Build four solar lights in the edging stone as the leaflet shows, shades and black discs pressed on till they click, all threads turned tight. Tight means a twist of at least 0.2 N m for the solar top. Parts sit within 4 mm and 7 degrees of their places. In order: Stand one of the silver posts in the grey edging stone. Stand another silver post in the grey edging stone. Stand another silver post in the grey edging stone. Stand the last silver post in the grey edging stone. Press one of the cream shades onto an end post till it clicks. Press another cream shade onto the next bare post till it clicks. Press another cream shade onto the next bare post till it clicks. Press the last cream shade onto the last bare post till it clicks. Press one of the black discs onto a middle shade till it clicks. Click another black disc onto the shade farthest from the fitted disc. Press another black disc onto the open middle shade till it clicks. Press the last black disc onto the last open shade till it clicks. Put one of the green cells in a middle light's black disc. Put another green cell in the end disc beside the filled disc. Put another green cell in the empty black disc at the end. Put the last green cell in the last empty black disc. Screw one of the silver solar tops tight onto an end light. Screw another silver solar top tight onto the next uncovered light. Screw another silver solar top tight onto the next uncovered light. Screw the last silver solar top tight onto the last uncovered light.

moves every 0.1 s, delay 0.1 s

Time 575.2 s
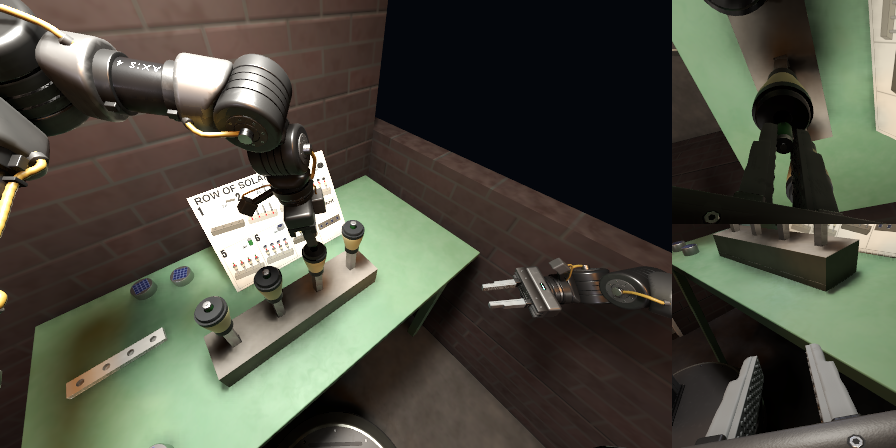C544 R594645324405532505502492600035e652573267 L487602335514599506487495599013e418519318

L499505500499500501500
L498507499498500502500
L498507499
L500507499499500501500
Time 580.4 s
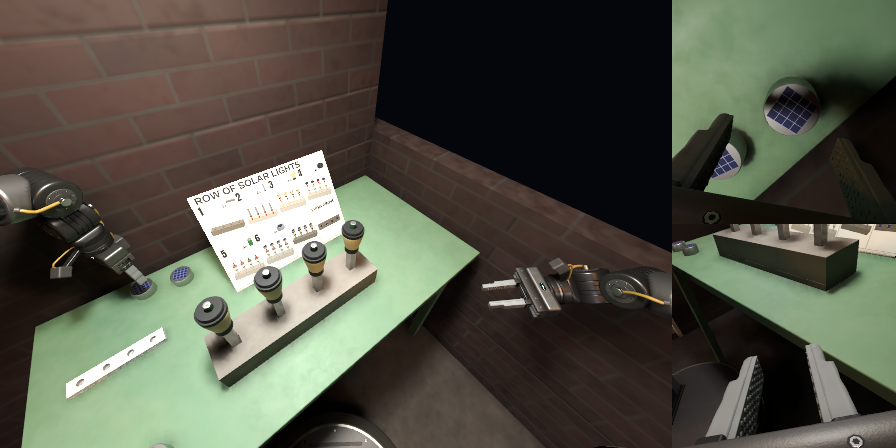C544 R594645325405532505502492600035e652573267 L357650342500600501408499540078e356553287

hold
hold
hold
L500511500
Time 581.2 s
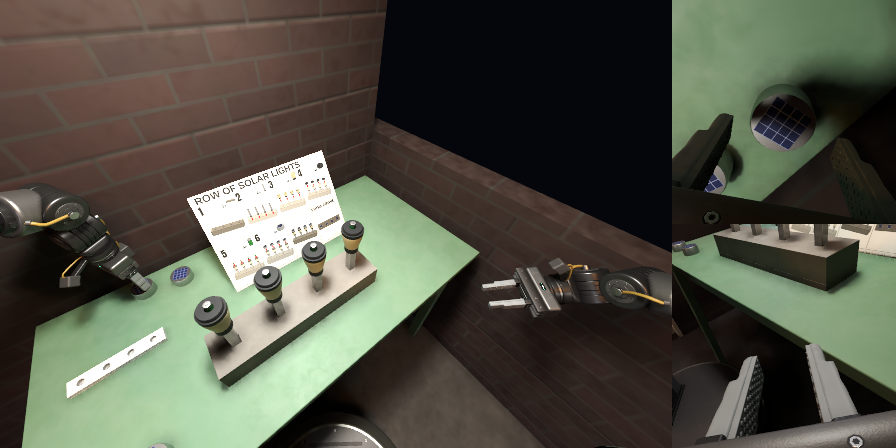C544 R594645325405532505502492600035e652574268 L356659342499600502408499540078e357558288

L500524501
L500519501
L500515499497499499460
L500509500497499499460
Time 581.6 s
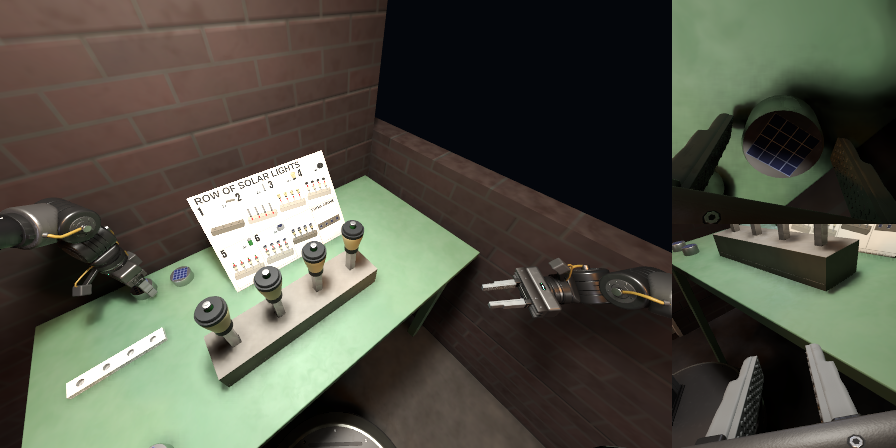C544 R594645325405532505502492600035e652573268 L357667342499600502408498540077e358562289

L500505500497499499460
L500503501497499499460
L500502500497499499460
L500503500497499499490
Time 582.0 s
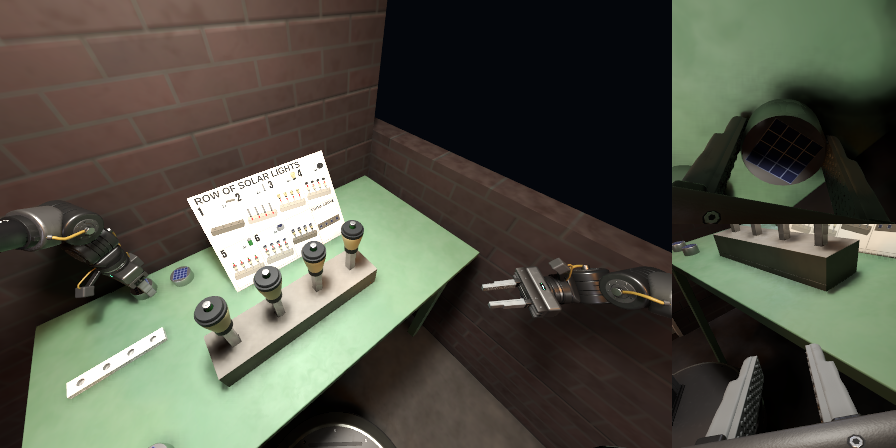C544 R594645325405531505502492600035e652574268 L356667342499600502408498539058e358563290

L500502500497499499490
L500502501497499499490
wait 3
L501492500499498499500
L506480500499496499500
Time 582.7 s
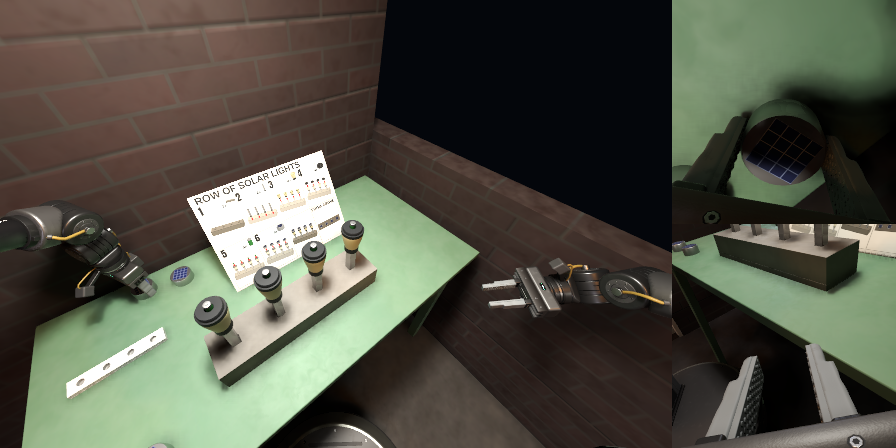C544 R594645324405532505502492600035e652573267 L357666342499600502408499539058e358562289

L520468501500489499500
L535463500499483498500
L546464500498480498500
L551468501498480498500
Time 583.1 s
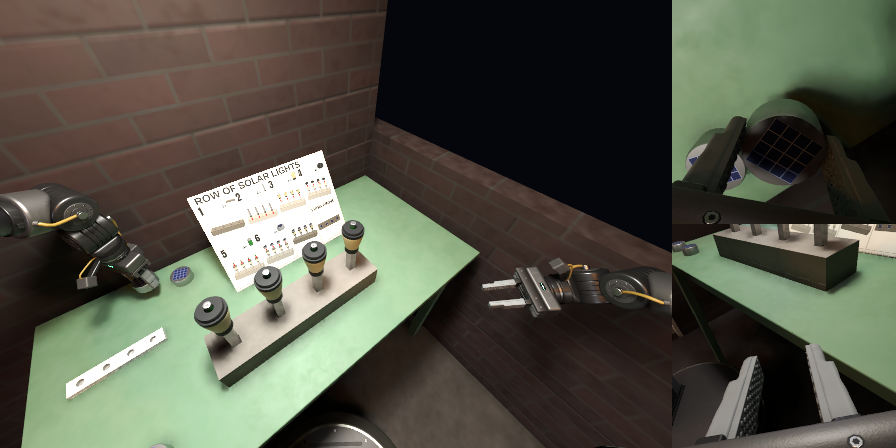C544 R594645325405532505502492600035e652573267 L371651342501600501401501517058e357556288

L552470502498480498500
L552472501498479498500
L553472502498479498500e515483517
L554473502498480499500e519479520
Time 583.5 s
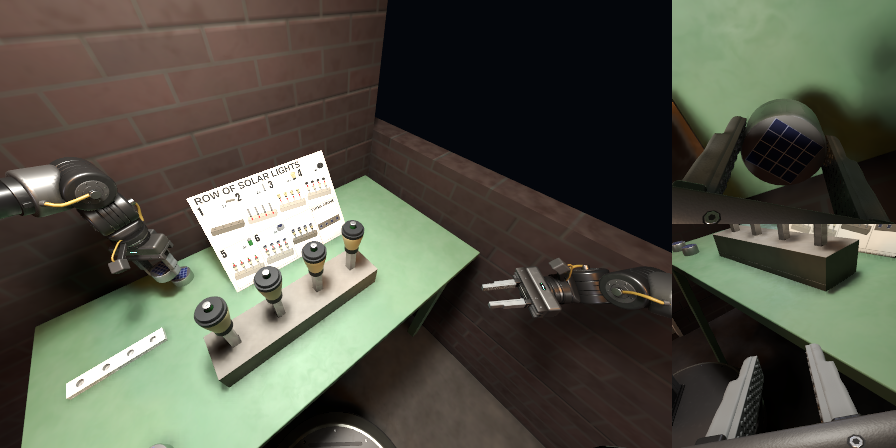C544 R594645324405532505502492600035e652573267 L391640343503600500401503488058e361551292

L555473503498480499500e523474522
L554474502498479499500e524474521
L554474502498479499500e528473522
L553476503498479500500e530475522
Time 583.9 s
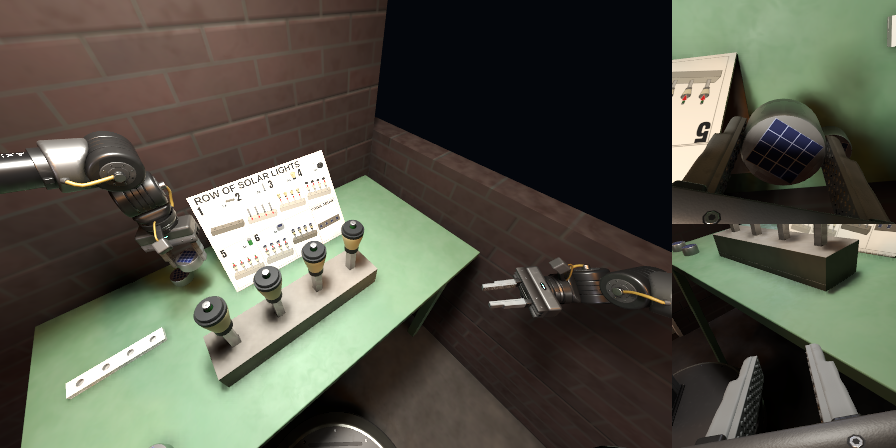C544 R594645324405532505502492600035e652573267 L410630343504600499407503464058e370541301

L553476503498479500500e533478522
L554477503498479500500e534482521
L555477504499479500500e537478519
L554477504499480500500e540477518
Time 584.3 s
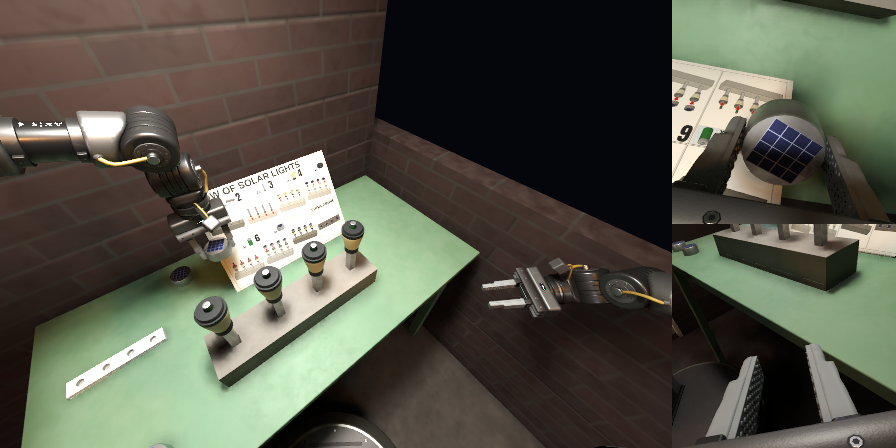C544 R594645324405532505502492600035e652573267 L435619345504600498423502436058e384532309

L554477504499480501500e543479517
L555478504499479501500e547477515
L555480505499479501500e548479513
L555480505499479501500e548483511
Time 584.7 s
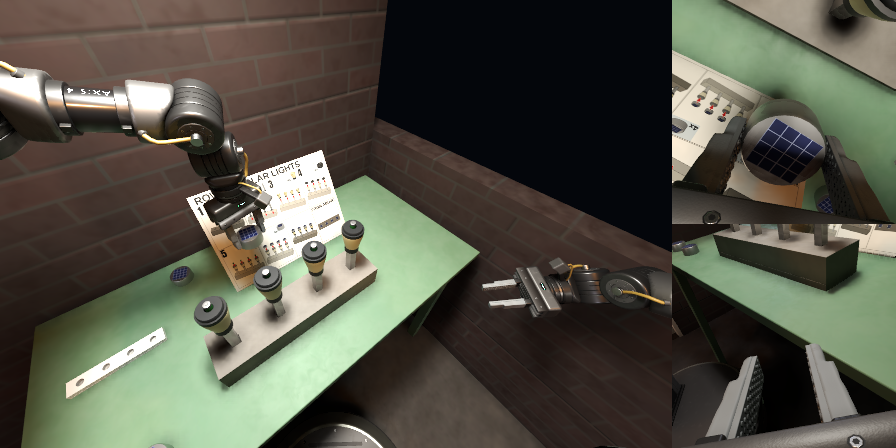C544 R594645324405532505502492600035e652573267 L456611347503600497444500417058e402524316

L555481504500479501500e550484508
L555481505500479501500e554480504
L555481505500480502500
L555483505500480502500e557487500
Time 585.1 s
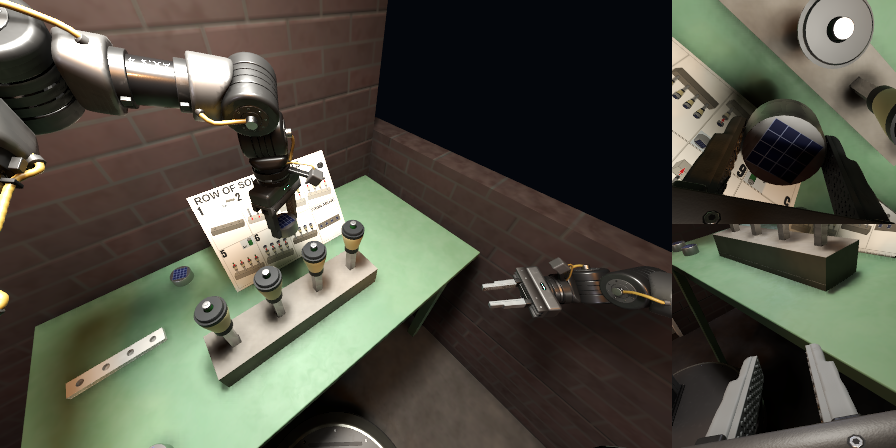C544 R594645324405532505502492600035e652573267 L475603348502600498467498406058e424517318

L556485506500479502500e560489497
L557487507501479502500e563494495
L556491506501480502500e562500493
L553497505501481502500e561502489
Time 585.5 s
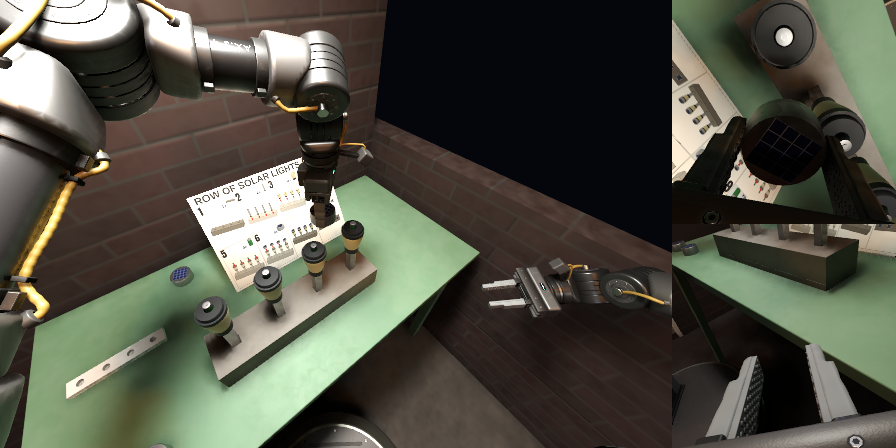C544 R594645324405532505502492600035e652573267 L501598351499600498498498400058e448515316

L540505505501484502500e549506491
L525512504502486501500e530511497
L510511502502478500500e512511502
L502506501501466500500e503505501
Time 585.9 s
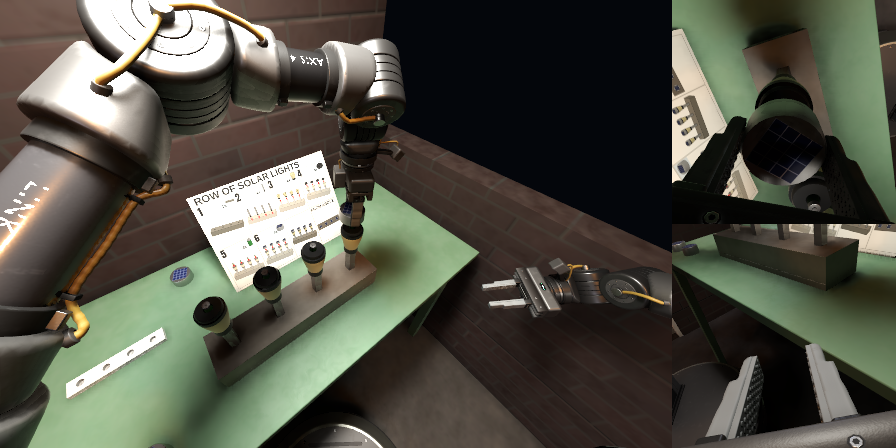C544 R594645324405531505502492600035e652573267 L510601352497600500526500403058e463518314

L499501500501459500500e500502501
L500501499501458500500e500500500
L500501499501458500500e499500500
L499501500501461500500e500497499
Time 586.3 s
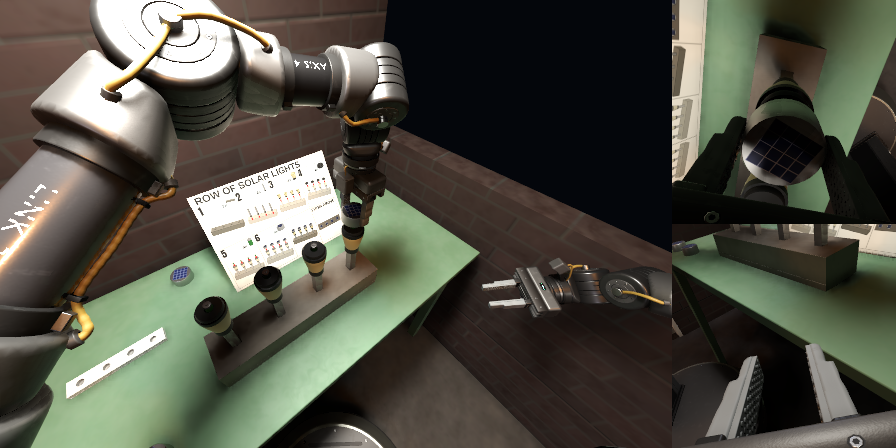C544 R594645324405531505502492600035e652573267 L510601352497600499575501433058e463519315

L499500500500473500500
hold
L500501499500498500500
hold
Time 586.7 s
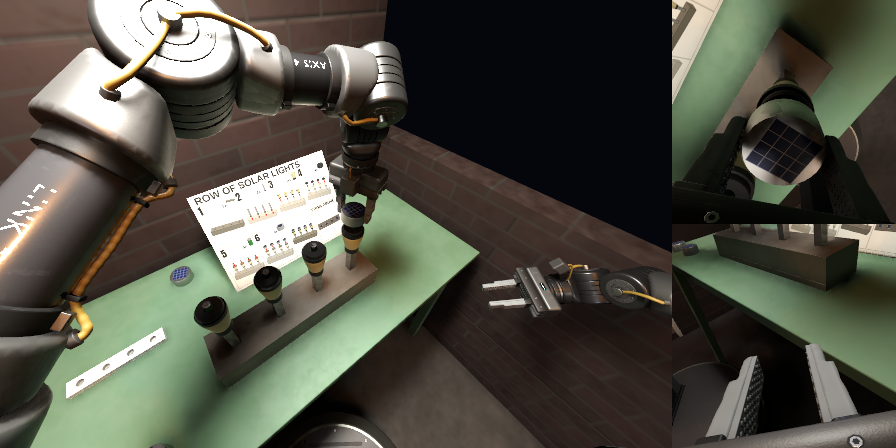C544 R594645324405532505502492600035e652573267 L510601352497600499585502447058e463519314

L500501500
L500502500
L499504500
L500507500
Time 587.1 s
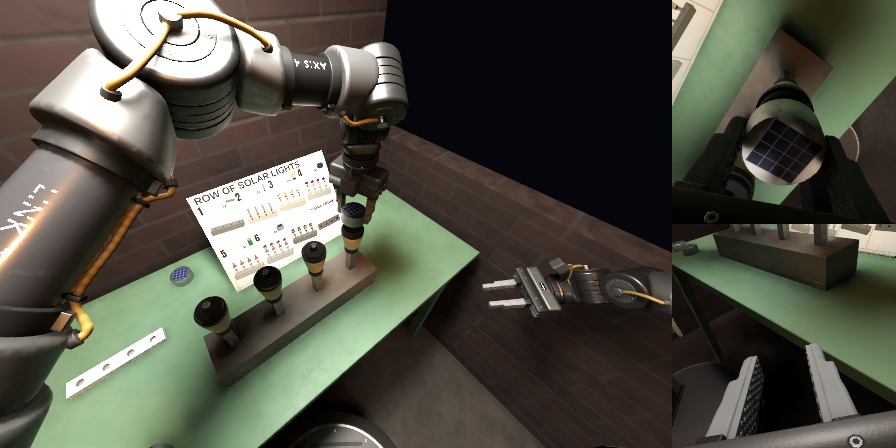C544 R594645324405532505502492600035e652573267 L510602352497600499584502446058e463519315

L500507500
L500507500
L500507500
L500507500
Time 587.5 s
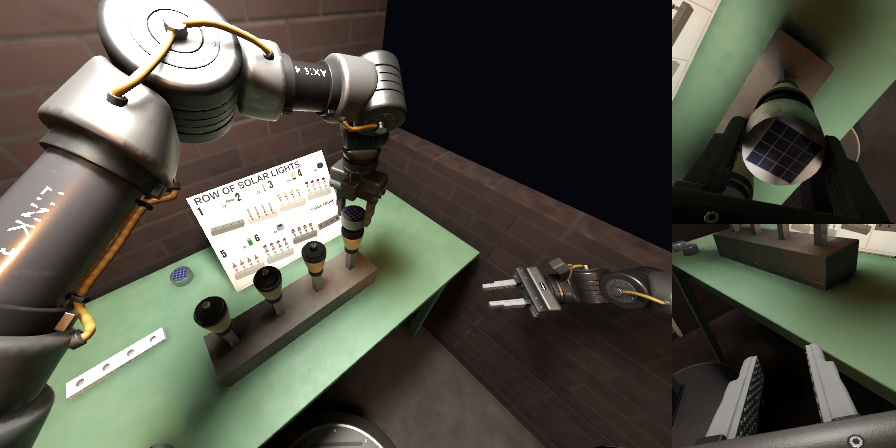C544 R594645324405532505502492600035e652573267 L510604352497600499584502446058e463521315

L500507500
L500507500
L499507500
L499507500
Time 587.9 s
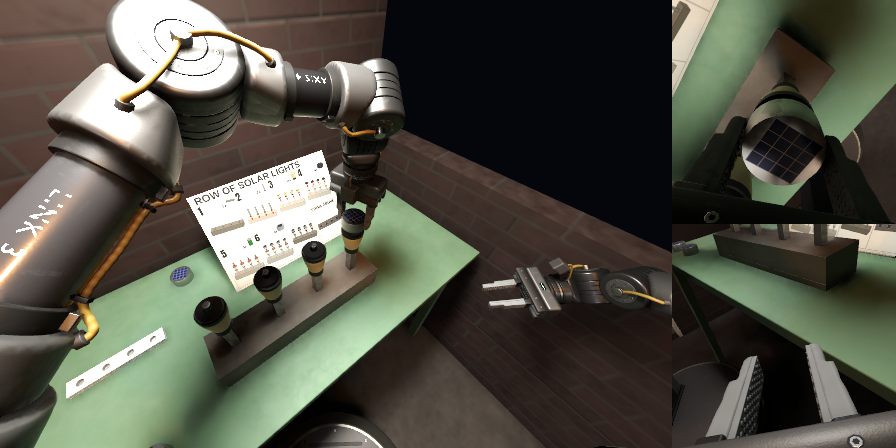C544 R594645324405532505502492600035e652573267 L510607352497600499584502446058e463522316

L499507500
L500507500
L500507500
L500506500
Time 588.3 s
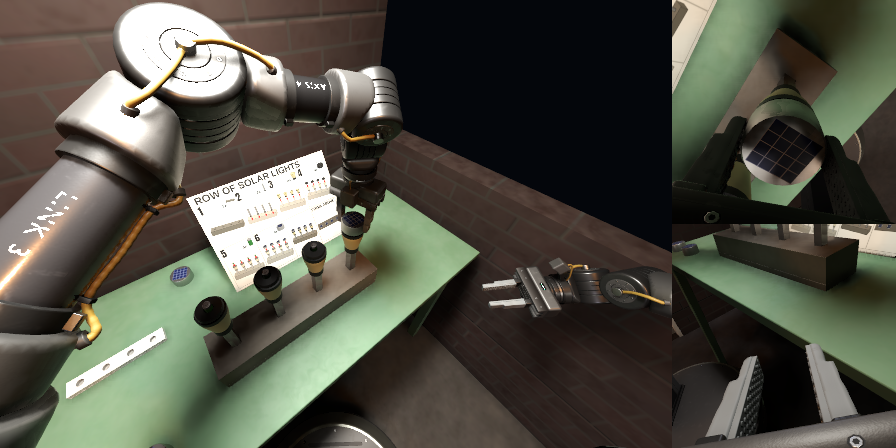C544 R594645325405532505502492600035e652573267 L510609352498600499584501446058e462524317

hold
L499501500500500500500
hold
hold
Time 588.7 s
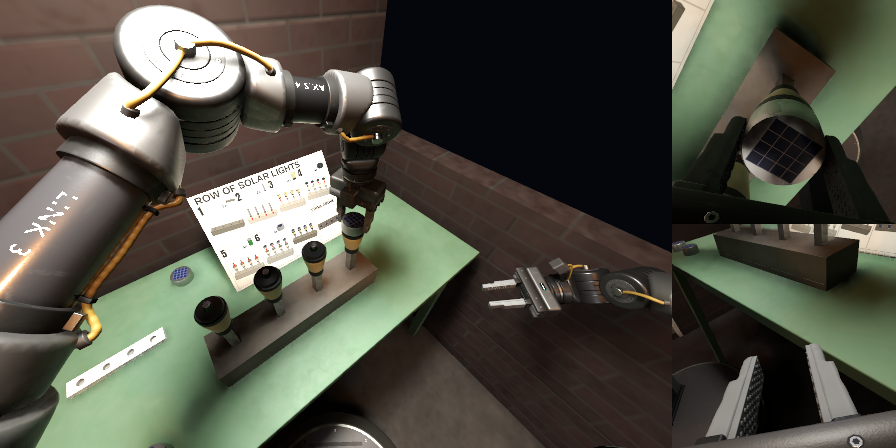C544 R594645324405532505502492600035e652573267 L510608352498600499584501446058e462524317

hold
hold
hold
hold
L499501500500523501500
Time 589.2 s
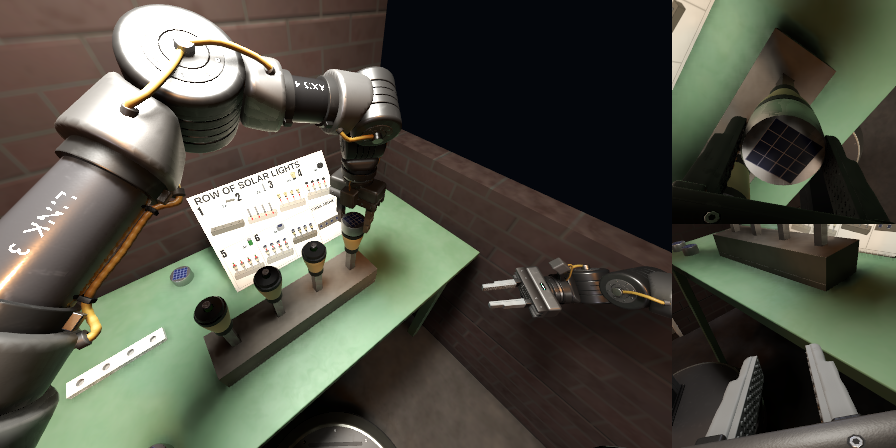C544 R594645324405532505502492600035e652573267 L510609352498600499584501446058e462524317

L499501500500546500500
L500502500500559500500
L500502500499560499500e504485492
L499502500499560500500e503489494
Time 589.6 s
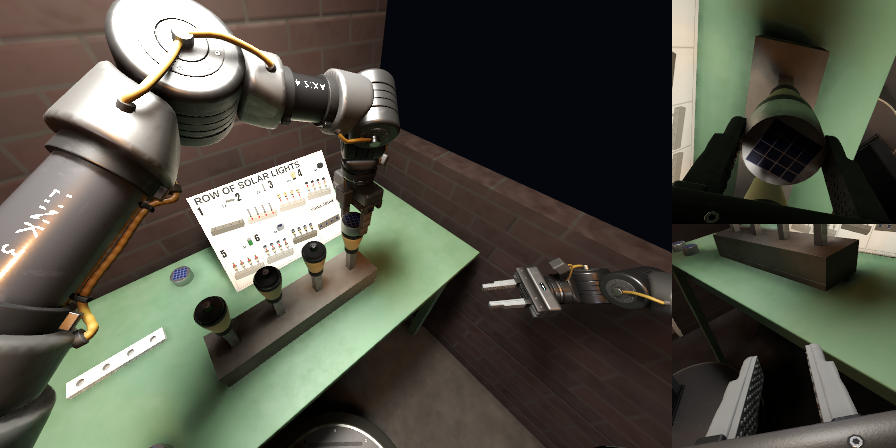C544 R594645324405532505502492600035e652573267 L510609352498600499530500405058e463520315

L499502501499560499500e500496498
L500502501499560499500e499500500
L500502500499560499500e500499500
L500502500499561499500e500499500
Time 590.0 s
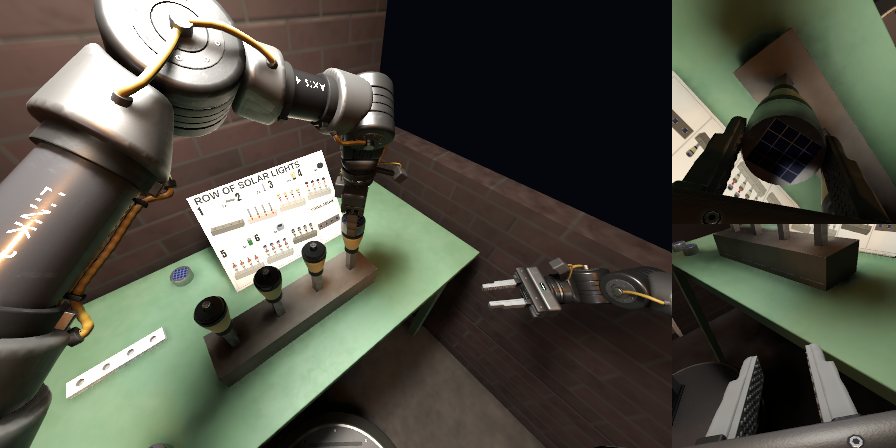C544 R594645324405532505502492600035e652573267 L510608352498600499460499409058e463518314

L500502500499561499500e499499500
L500502500499560499500e499502501
L500502500499560499500e499501501
L500502500498560499500e500500500
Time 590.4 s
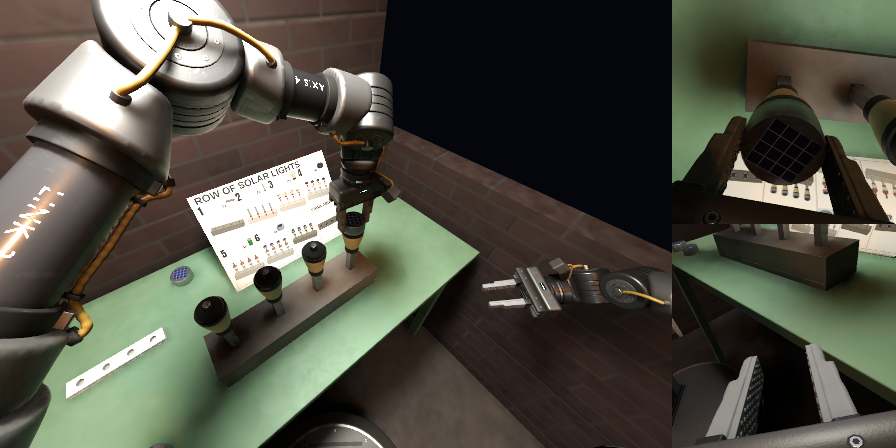C544 R594645324405532505502492600035e652573267 L510608352499600499402499478058e463518314

L500502500498560499500e501500500
L500502499499560500500e501501500
L500503499499561500500e501502500
L500504499498560499500e501501500
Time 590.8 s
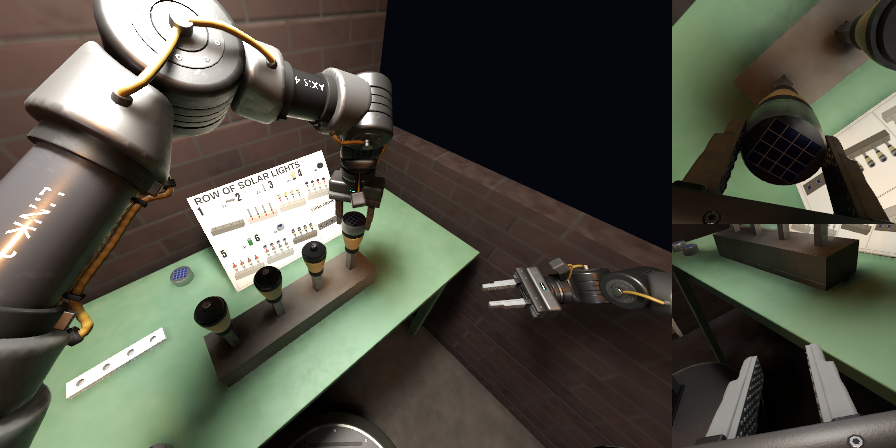C544 R594645325405532505502492600035e652573267 L510608352499600499413499548058e463518314

L499503500498560499500e501502501
L499504500498560500500e502502500
L499504500499561500500e503502500
L500504499499560500500e503500499
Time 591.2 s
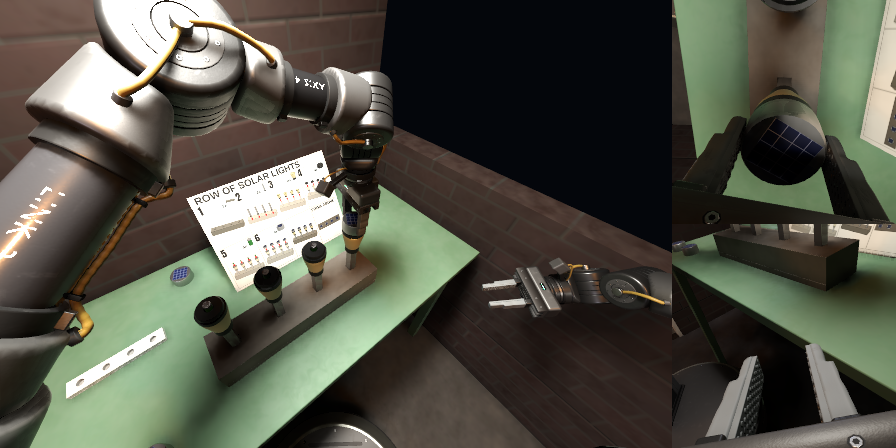C544 R594645324405532505502492600035e652573267 L510608352499600498476501597058e464518314

L499504499498560500500e502502500
L499504499498561500500e502502500
L499504500498560500500e503499498
L499504500499559500500
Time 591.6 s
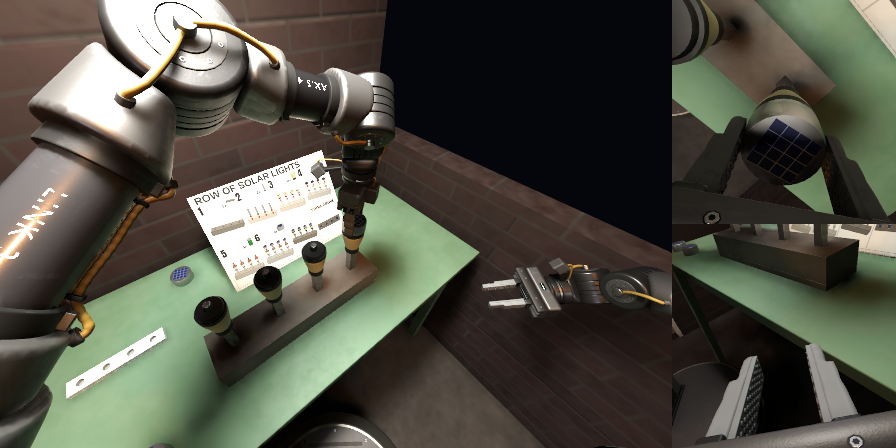C544 R594645324405532505502492600035e652573267 L510608352498600498564502577058e464518314

L499504500499556500500
L500504499499538500500
L500504500499516501500
hold
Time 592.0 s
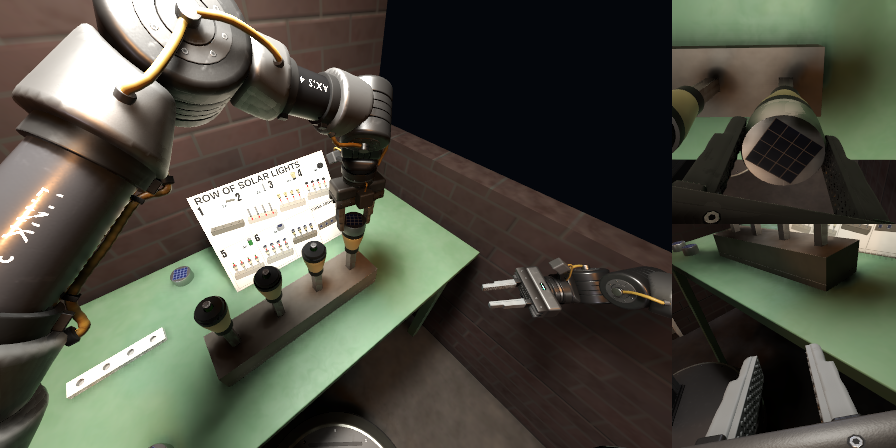C544 R594645325405532505502492600035e652573268 L510609352498600499594503533058e466515312

hold
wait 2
L499506500
L499507500
L499508500
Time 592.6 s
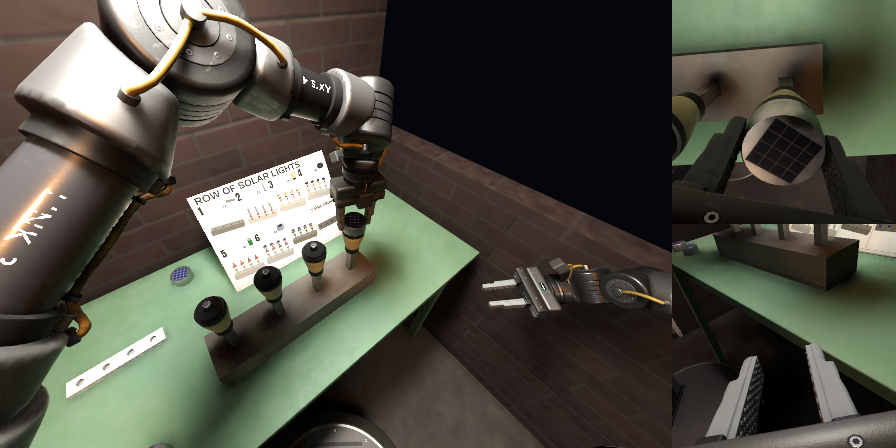C544 R594645325405532505502492600035e652573268 L510609353498600499594503533058e466515312

L499510500
L499511500
L499512500
L499513500
L499514500
L499515500
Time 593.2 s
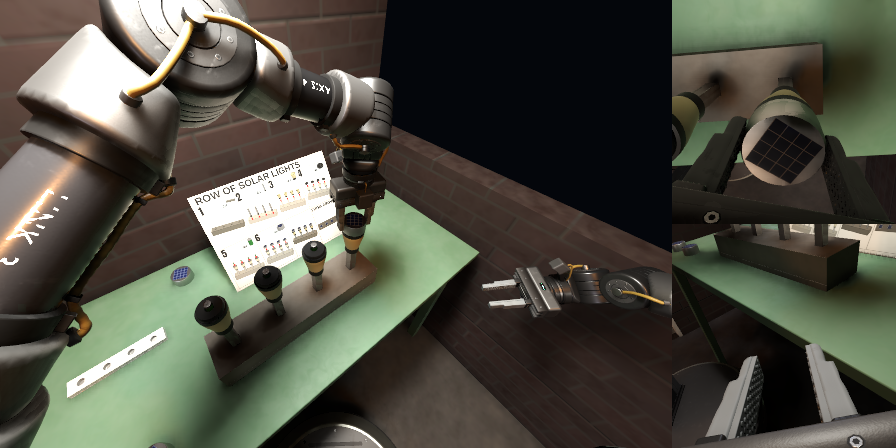C544 R594645325405532505502492600035e652574268 L510609353498600499594502533058e466516312

L500502501500500500500
L499502501
L499502501
hold
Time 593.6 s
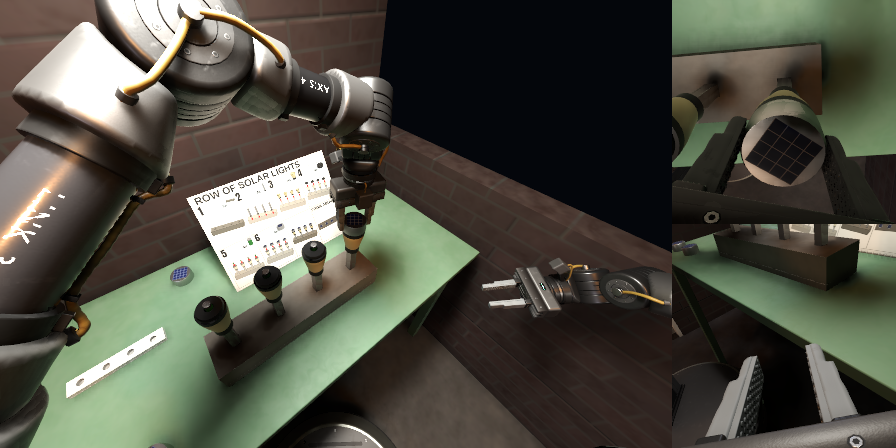C544 R594645324405532505502492600035e652573267 L510609352498600499595502532058e466515311

hold
hold
hold
L499501499499499501500
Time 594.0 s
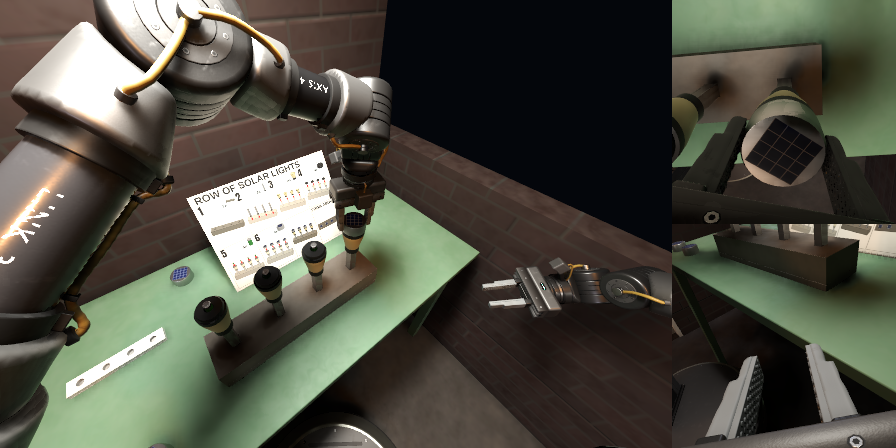C544 R594645324405532505502492600035e652573267 L510609352498600499595502533058e466515312

L499499499
L499497499
L500496500
L500495500
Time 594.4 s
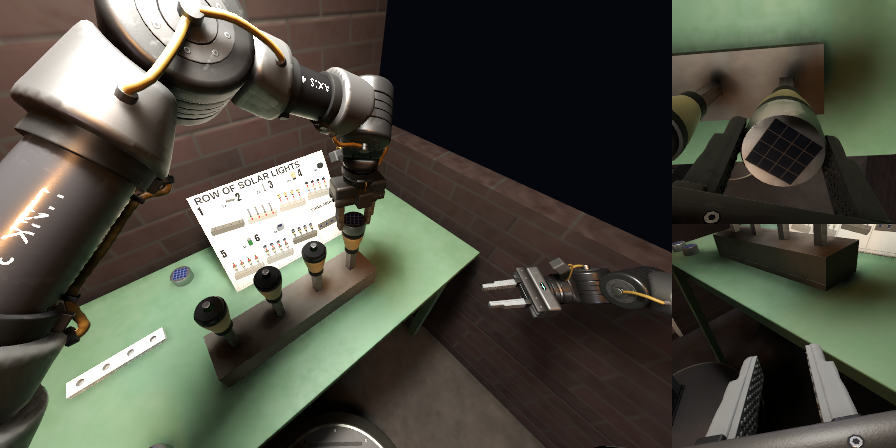C544 R594645324405532505502492600035e652573267 L510608352497600498594503533058e466515311

L500495500
L499496500
hold
hold
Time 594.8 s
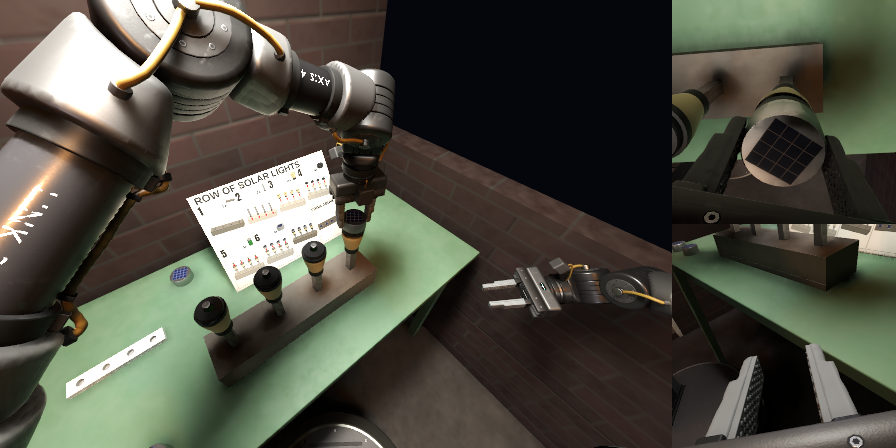C544 R594645324405532505502492600035e652573267 L510606352497600498594503533058e466513310

L500501500
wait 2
L499499499501500499500
L499497499502500498500
L499499500
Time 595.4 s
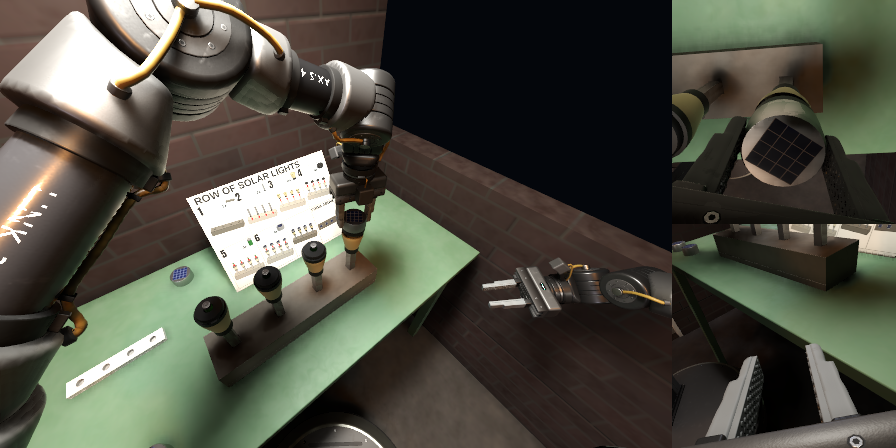C544 R594645324405531505502492600035e652573267 L510606352498600500594502533058e465513310

L499503500
L500506500
L500507500
L500508499
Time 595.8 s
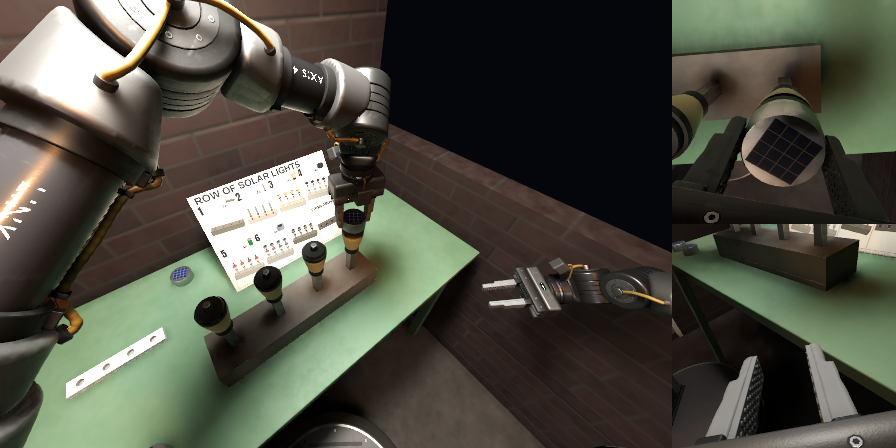C544 R594645324405532505502492600035e652573267 L510607352499600500594501533058e464513311

L500508499
L500507499
L500506500
L500508500
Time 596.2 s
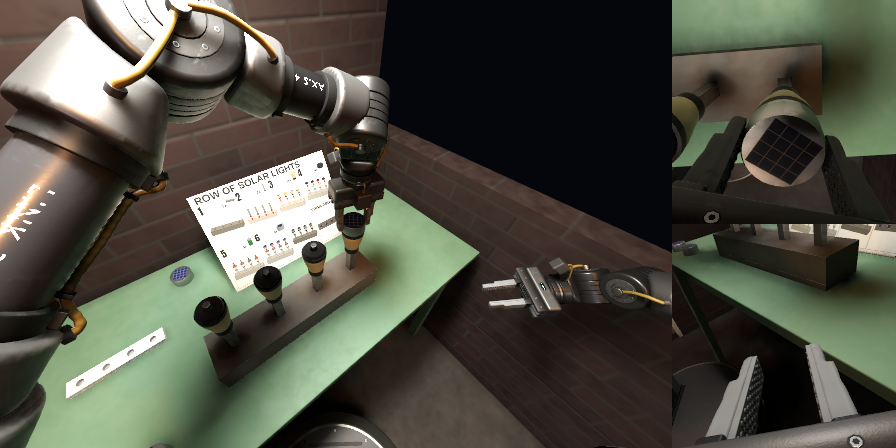C544 R594645325405532505502492600035e652573267 L510609352499600500594501533058e464514312

L499510500
L499512500
L499514500
L500515500
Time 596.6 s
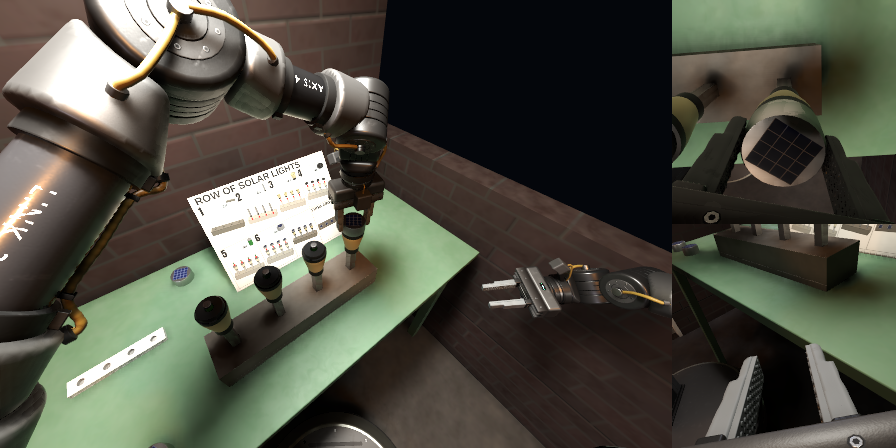C544 R594645325405532505502492600035e652574268 L510609353499600501594500534058e464515313

L500502501
hold
hold
hold
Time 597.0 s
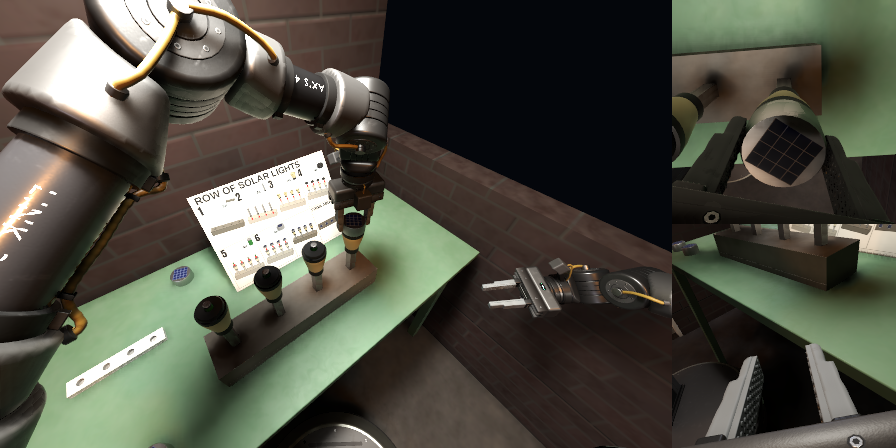C544 R594645324405532505502492600035e652573267 L510609352499600500594501533058e464514312

hold
hold
hold
L499499500
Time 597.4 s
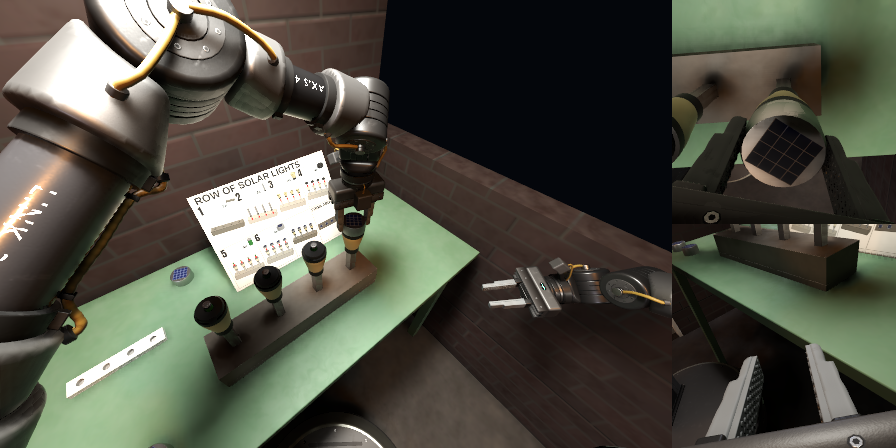C544 R594645324405532505502492600035e652573267 L510609352499600500594500533058e464515312

L499495499
L499489499
L500485499
L500481500
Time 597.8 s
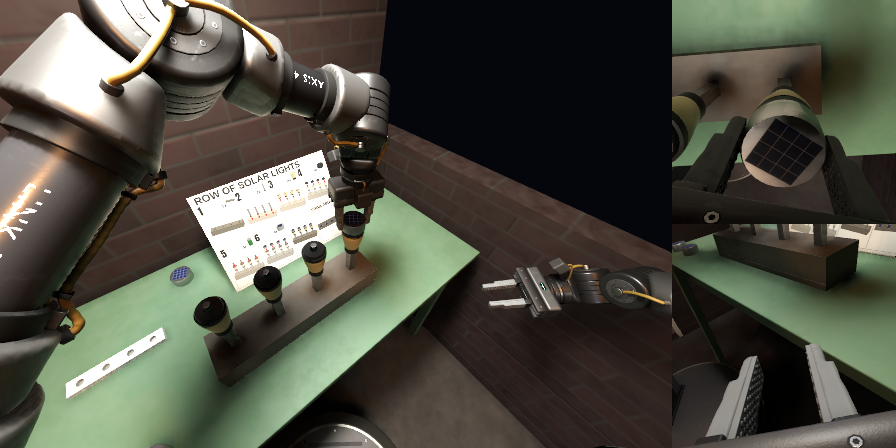C544 R594645324405532505502492600035e652573267 L510605352499600500594501533058e464512311

L500478500
L500480500
L500484500
L500494500
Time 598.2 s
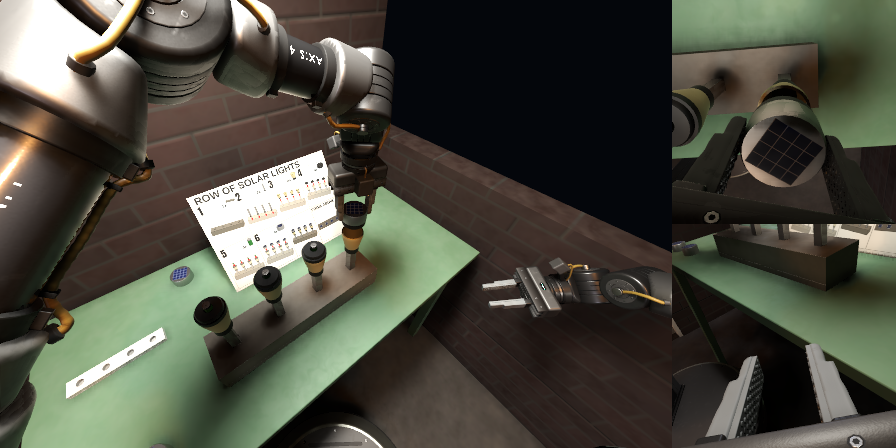C544 R594645324405532505502492600035e652573267 L510598352499600500594501533058e464508308

L499503500
L499513500
L499518500
L500521500
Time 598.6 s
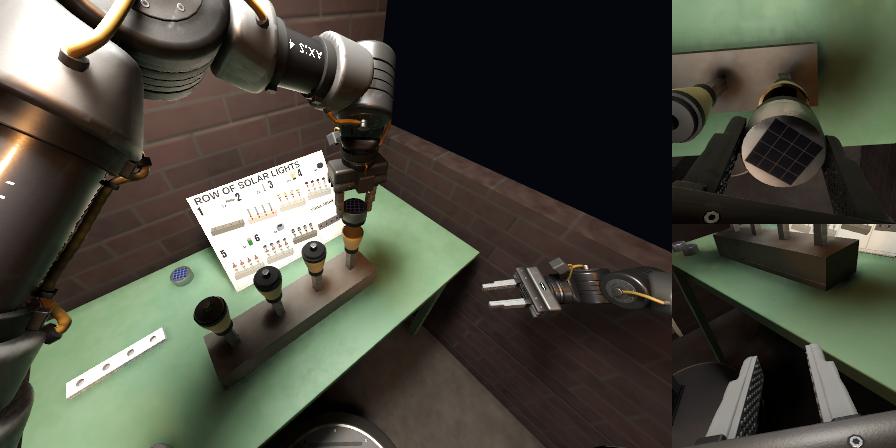C544 R594645324405532505502492600035e652573267 L510601352499600500594501533058e464510309

L500518500
L500512500
hold
hold
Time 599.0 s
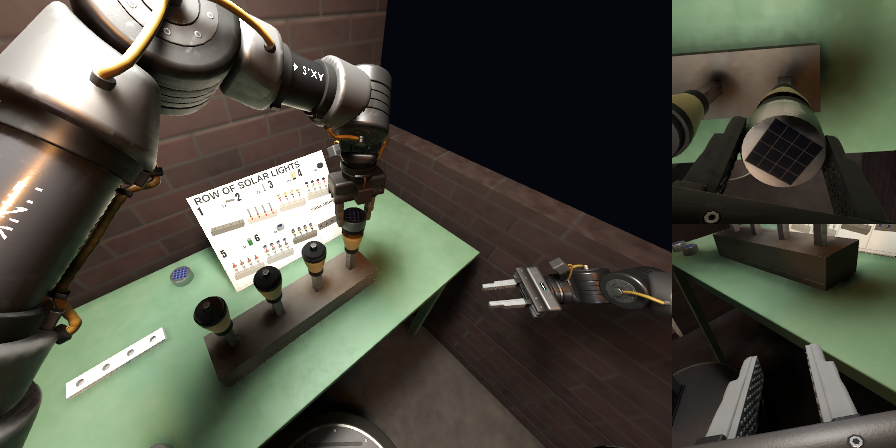C544 R594645324405532505502492600035e652573267 L510606352499600500594501533058e464512311

hold
L500502499
L500504499
L499506499
L499506500
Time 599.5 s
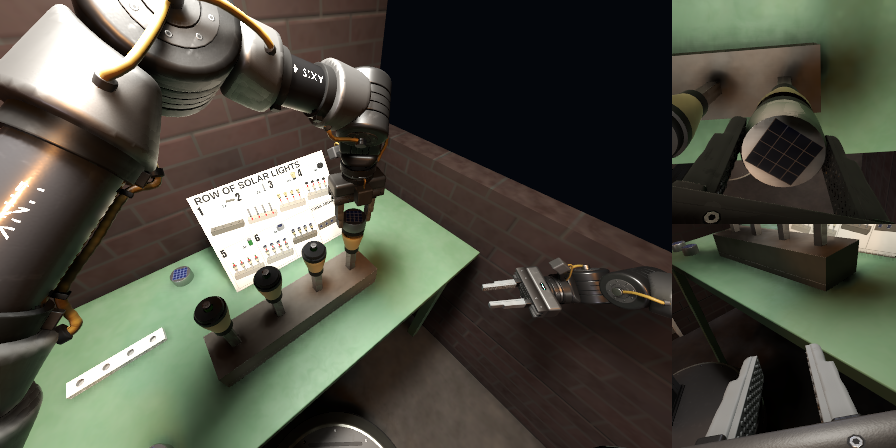C544 R594645324405532505502492600035e652573267 L510606352499600500594501533058e464513311

L499507500
L500507500
L500507500
L500507500
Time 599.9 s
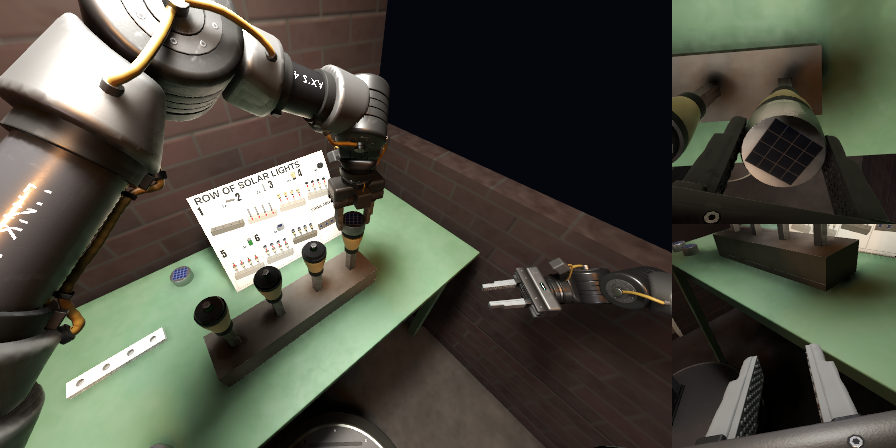C544 R594645324405532505502492600035e652573267 L510609352499600500594501533058e464514312

L499508499
L499510499
L499513500
L499515501
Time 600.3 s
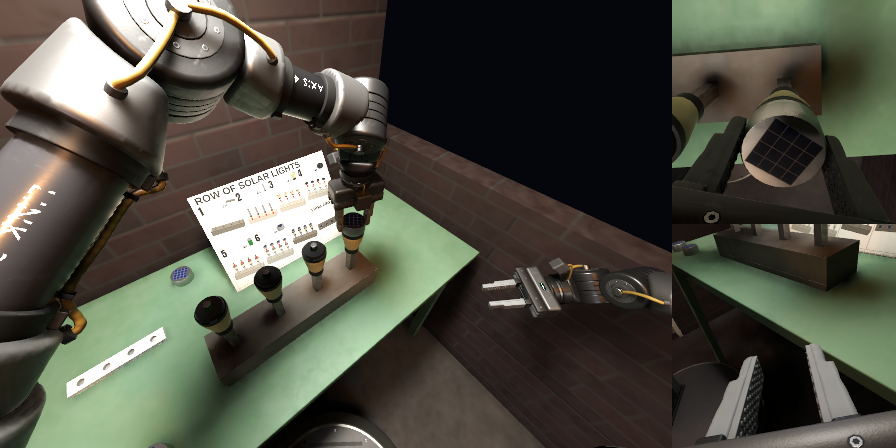C544 R594645325405532505502492600035e652574268 L510609353499600501594500534058e464515313

L499516501
L500502501
hold
hold
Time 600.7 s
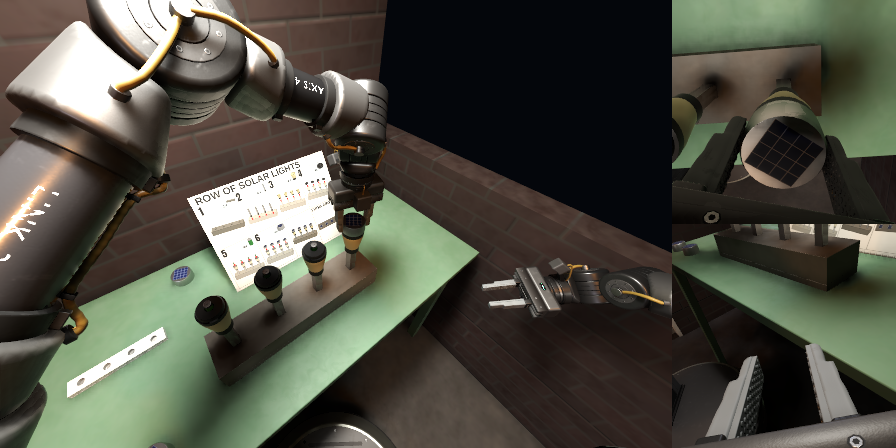C544 R594645324405532505502492600035e652573267 L510609352499600500594501533058e465514312

L499502499
hold
hold
hold
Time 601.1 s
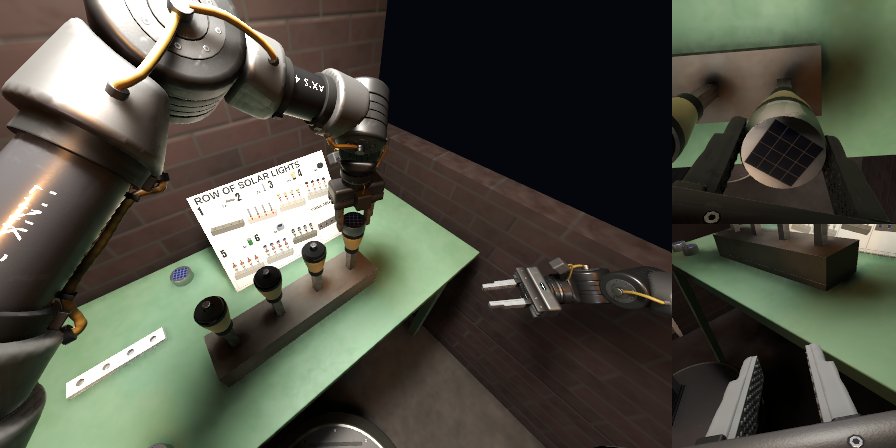C544 R594645325405532505502492600035e652573267 L510609352499600500594501533058e464514312

R495500502 L499503500499500500518
R489497504499499501540 L499502499
R479494508499498503540
R472491512499497504540 L499499500
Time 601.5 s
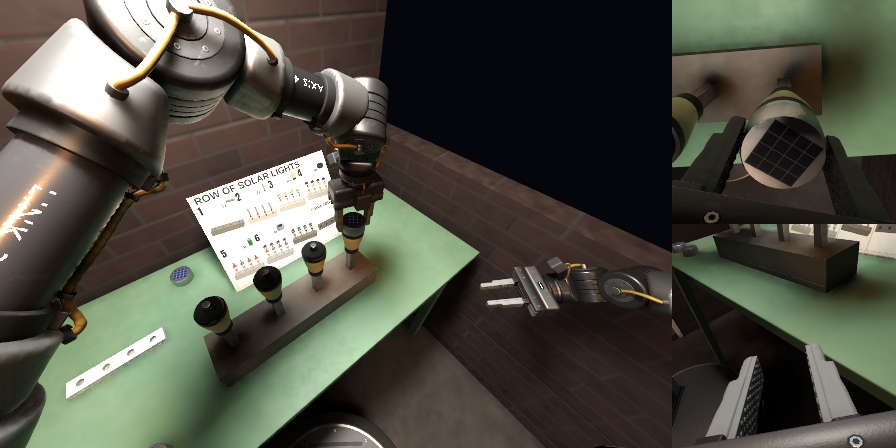C544 R591644326405531504502493600045e651574269 L510610352499600500594501533074e464515312

R466489513498496504528 L500495500
R465488514498496504500 L500490500500500499500
R463487514498497504500 L500486500
R463487514499497504500 L499485500500497499500
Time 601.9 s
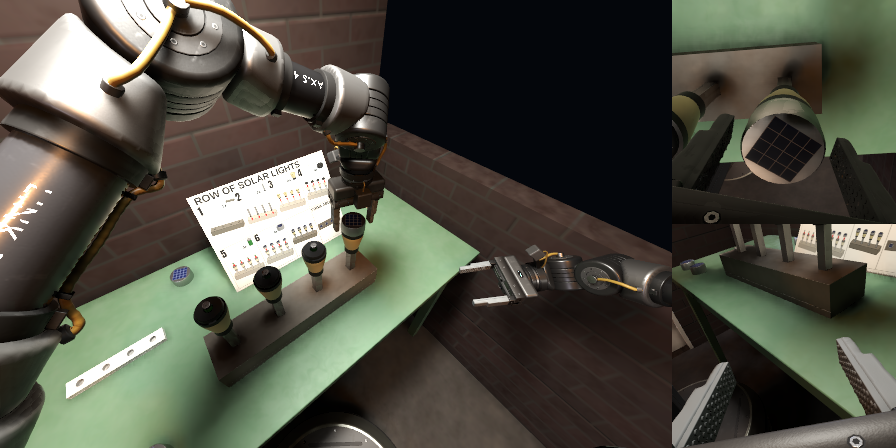C544 R578639331403525498497495600080e648576276 L510607352500600499594500533076e463512311

R463486513499497504500 L500490500500479500500
R463486514499497503500 L500496500500458500500
R464486514498498503500 L500502500500446500500
R464486514498498503500 L500502501500444500500
